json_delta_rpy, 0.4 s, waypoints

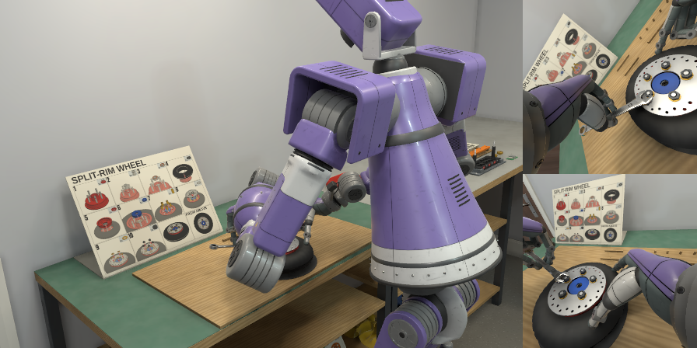R 374 -56 59, 2 65 -76, 100 -1 2, 72, tips 21 -14 122, 15 103 124, 6 43 74, -10 40 66. L 395 121 95, 7 20 -98, -96 26 -1, 8, tips 14 -34 124, 23 -57 125, 6 -58 125, -10 -43 55. Base. Camera -591 967 709, 69 -65 -31, -70 -71 -5

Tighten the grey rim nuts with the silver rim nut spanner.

{"right": {"position": {"x": -2.4, "y": 0.7, "z": -11.1}, "rotation": {"roll": -0.7, "pitch": 1.1, "yaw": 0.6}, "grip": 0.59, "thumb": {"thumb_x": -7.4, "thumb_y": 6.9, "thumb_z": 1.4}, "index": {"index_x": -1.4, "index_y": -11.8, "index_z": 2.0}, "middle": {"middle_x": 0.2, "middle_y": 0.3, "middle_z": -1.4}, "ring": {"ring_x": 0.0, "ring_y": -0.1, "ring_z": -0.8}}, "left": {"position": {"x": 0.1, "y": -4.4, "z": -2.1}, "rotation": {"roll": 0.0, "pitch": 0.1, "yaw": -0.4}, "grip": 0.00, "thumb": {"thumb_x": 4.2, "thumb_y": -20.9, "thumb_z": -8.0}, "index": {"index_x": -1.8, "index_y": 11.2, "index_z": -4.2}, "middle": {"middle_x": -1.1, "middle_y": 8.1, "middle_z": -3.7}, "ring": {"ring_x": 0.0, "ring_y": 0.0, "ring_z": -0.1}}, "base": {"forward": -0.1, "left": 0.1, "turn_left": 0.0}}
